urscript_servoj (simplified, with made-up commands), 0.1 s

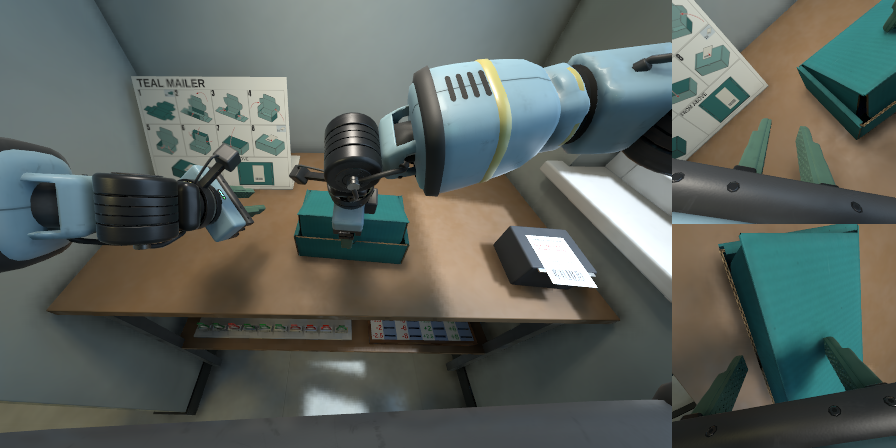R joints 141 17 -110 105 -94 74 6, 518 -41 109, 32 -4 -95, 94 -13 32, 86. L joints 145 48 -119 130 -138 53 41, 544 150 150, 72 -27 -64, -66 -55 -52, 29. Torso joints 357. Base. Head -2 49. Camera 209 -3 455, 66 -3 -75, -4 -100 0
right: servoj([2.4538, 0.2939, -1.9131, 1.8291, -1.6379, 1.2830, 0.1042])
right: rq_move(56)
left: servoj([2.5283, 0.8464, -2.0746, 2.2728, -2.4022, 0.9287, 0.7112])
left: rq_move(187)
set_torso([0.357])
set_base([0.000, 0.000, 0.0000])
set_head([-0.0394, 0.8490])

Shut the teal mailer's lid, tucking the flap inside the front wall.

right: servoj([2.4026, 0.2974, -1.8712, 1.7320, -1.4730, 1.3213, -0.0282])
right: rq_move(44)
left: rq_move(186)
set_head([-0.0382, 0.8487])
